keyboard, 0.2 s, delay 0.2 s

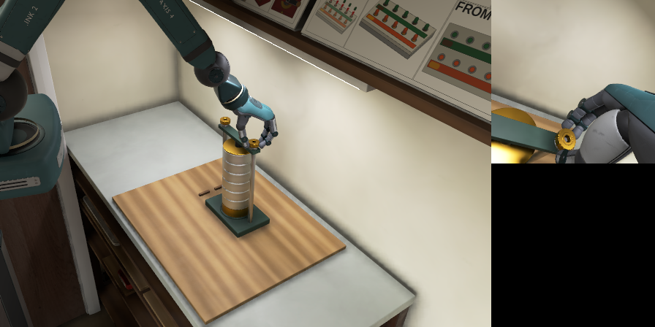R 42 636 1005, -4 100 4, 97 3 23, 23, tips 12 27 124, 25 67 126, 7 65 125. Base. Camera 928, 2 57 82, 100 -3 0

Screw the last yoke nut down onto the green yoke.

> k6 q11 l4 z10 thumb 1 1 0 index -1 -2 0
